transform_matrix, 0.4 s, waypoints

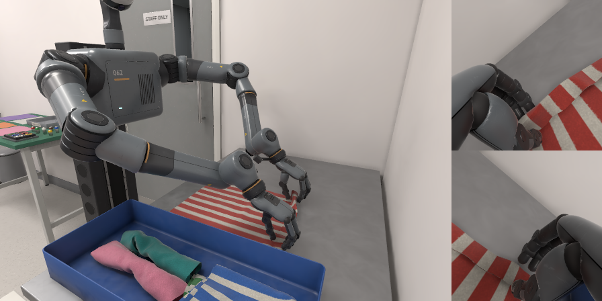R 693 -72 827, 9 0 -100, 100 1 9, 22, tips 17 27 123, 25 66 124, 6 66 124, -14 66 121. L 669 161 828, 9 0 -100, -100 -1 -9, 22, tips 17 -27 123, 25 -66 125, 6 -66 125, -14 -67 121. Base. Camera 834 -623 1260, -46 83 -32, 87 49 0
right matrix: -0.013 0.996 0.089 0.693 1.000 0.013 0.001 -0.072 0.000 0.089 -0.996 0.827; gripper: 0.022; thumb: 0.017 0.027 0.123; index: 0.025 0.066 0.124; middle: 0.006 0.066 0.124; ring: -0.014 0.066 0.121
left matrix: 0.006 -0.996 0.091 0.669 -1.000 -0.007 -0.002 0.161 0.003 -0.091 -0.996 0.828; gripper: 0.022; thumb: 0.017 -0.027 0.123; index: 0.025 -0.066 0.125; middle: 0.006 -0.066 0.125; ring: -0.014 -0.067 0.121
base: 0.000 0.000 0.000

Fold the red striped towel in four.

right matrix: -0.013 0.995 0.102 0.696 1.000 0.013 0.008 -0.071 0.007 0.102 -0.995 0.828; gripper: 0.033; thumb: 0.017 0.021 0.123; index: 0.026 0.073 0.124; middle: 0.006 0.073 0.124; ring: -0.015 0.073 0.121
left matrix: 0.006 -0.995 0.102 0.672 -1.000 -0.007 -0.006 0.160 0.006 -0.102 -0.995 0.829; gripper: 0.033; thumb: 0.017 -0.021 0.124; index: 0.026 -0.072 0.125; middle: 0.006 -0.073 0.125; ring: -0.015 -0.073 0.121
